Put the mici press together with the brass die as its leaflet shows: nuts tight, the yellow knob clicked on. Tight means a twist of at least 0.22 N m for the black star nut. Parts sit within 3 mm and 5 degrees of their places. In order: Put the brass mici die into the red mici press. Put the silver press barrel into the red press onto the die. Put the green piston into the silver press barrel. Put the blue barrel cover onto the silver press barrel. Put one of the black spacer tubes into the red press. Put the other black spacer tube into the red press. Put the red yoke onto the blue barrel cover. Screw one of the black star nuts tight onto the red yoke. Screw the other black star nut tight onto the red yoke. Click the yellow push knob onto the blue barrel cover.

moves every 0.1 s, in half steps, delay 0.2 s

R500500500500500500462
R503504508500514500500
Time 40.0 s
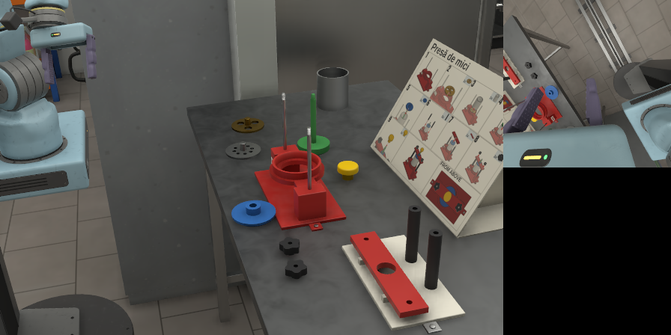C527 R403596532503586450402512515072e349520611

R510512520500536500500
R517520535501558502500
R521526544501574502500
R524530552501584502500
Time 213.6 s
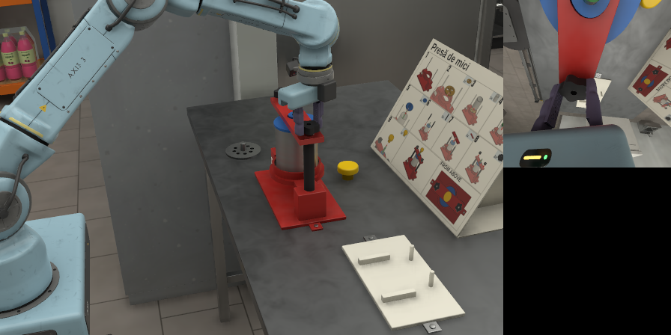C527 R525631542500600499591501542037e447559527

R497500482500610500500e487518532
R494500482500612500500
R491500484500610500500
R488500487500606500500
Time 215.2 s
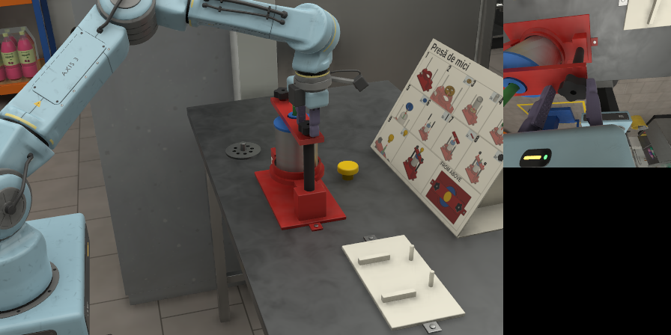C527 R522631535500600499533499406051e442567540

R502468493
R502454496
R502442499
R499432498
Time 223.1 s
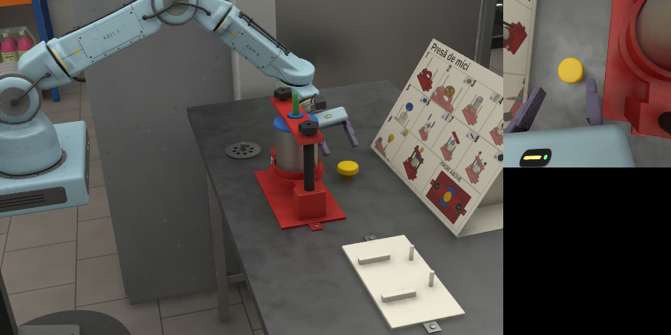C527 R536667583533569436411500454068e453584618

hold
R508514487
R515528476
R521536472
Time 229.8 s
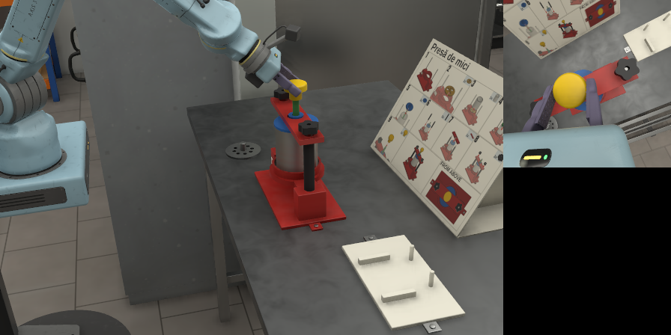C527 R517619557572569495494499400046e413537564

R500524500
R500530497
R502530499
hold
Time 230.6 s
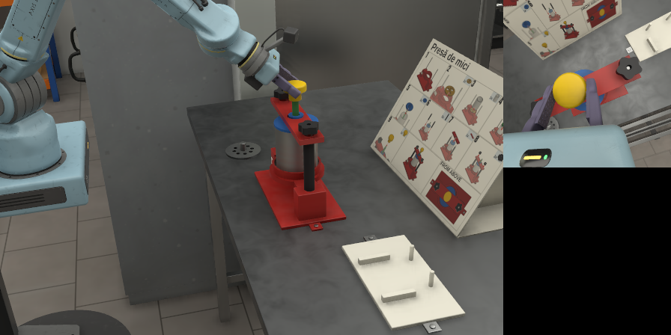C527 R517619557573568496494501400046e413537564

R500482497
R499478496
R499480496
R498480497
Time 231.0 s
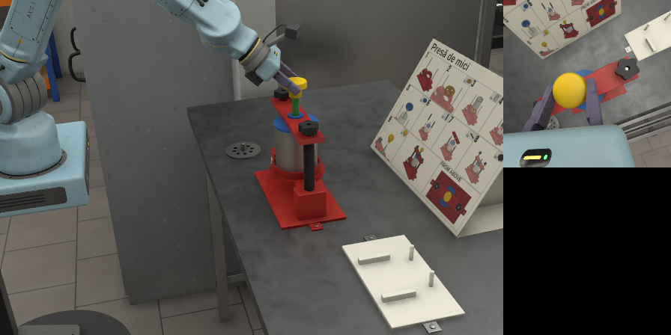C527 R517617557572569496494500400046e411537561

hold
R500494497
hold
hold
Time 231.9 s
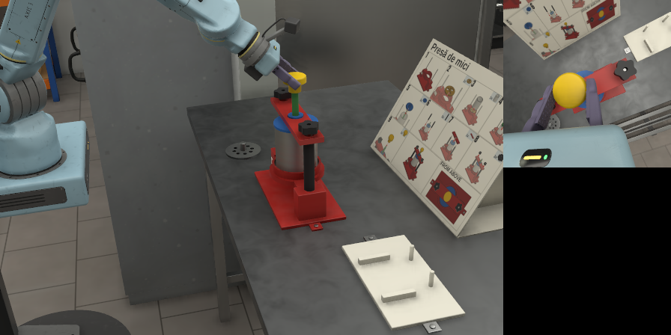C527 R517616557572569496494501400046e411536560

R500514497
R500514497497502500517
hold
R500502497
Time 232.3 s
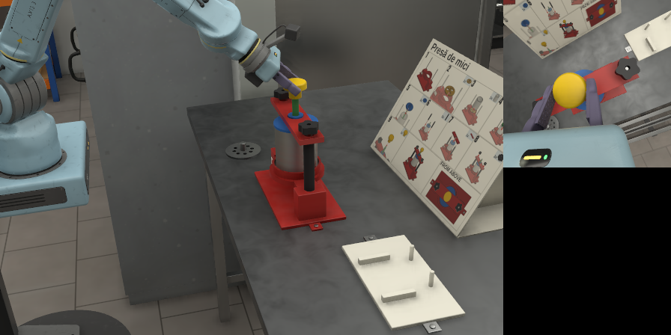C527 R517619557572569496493500400047e413537563

hold
R498498501
R490488497
R481476494
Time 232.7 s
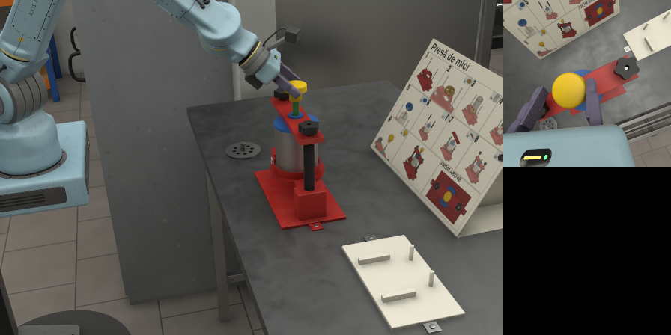C527 R517619557572569495493499400063e413536564

R466460498
R454444502
R444432502
R444432502
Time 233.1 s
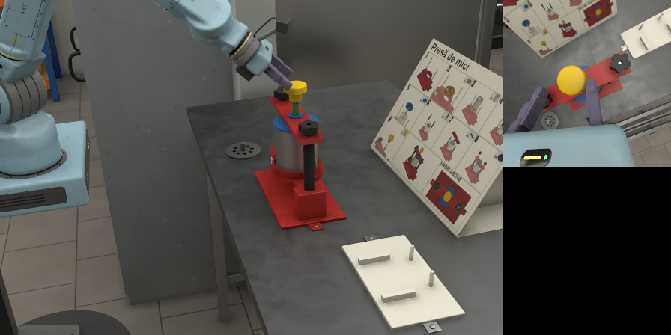C527 R510611557572569494493499400063e403532561

R457446503
R470460503
R484480502
hold
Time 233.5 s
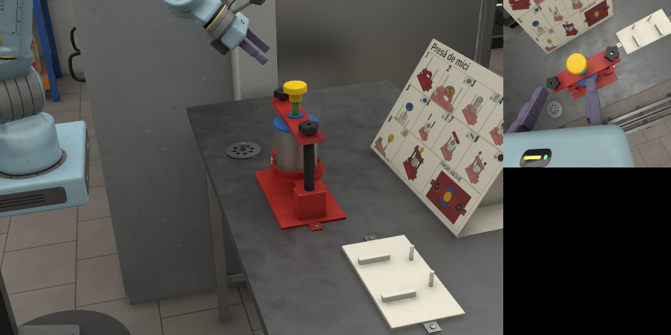C527 R500599557572569494493499400063e390528559

hold
hold
hold
hold
R500498497
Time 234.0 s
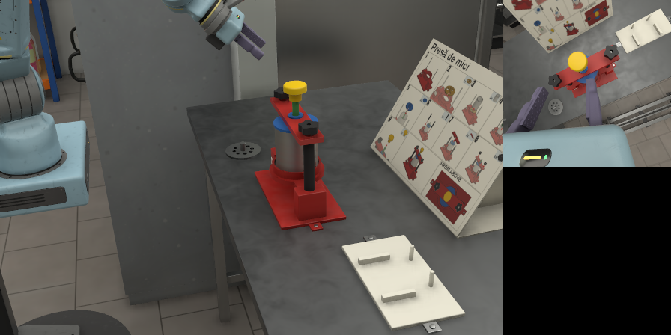C527 R499598557572569494493499400063e389527559

hold
hold
hold
hold
hold
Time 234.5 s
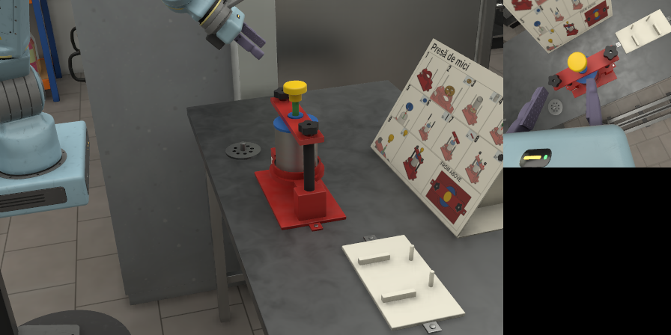C527 R499598557572569495493499400063e389527559

hold
hold
hold
hold
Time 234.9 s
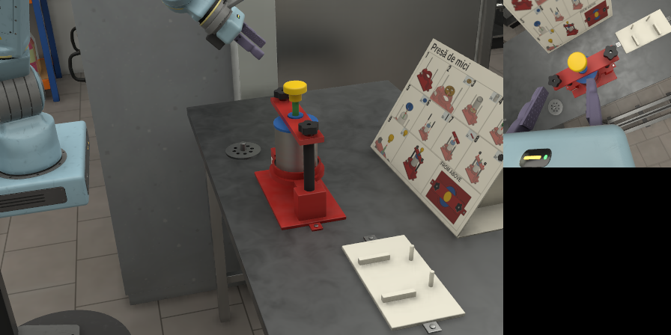C527 R499598557572569494493499400063e389527559

hold
hold
hold
hold
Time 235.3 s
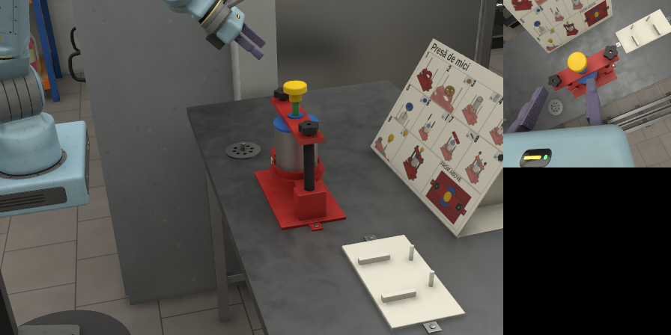C527 R499598557572569494493499400063e389527559

done
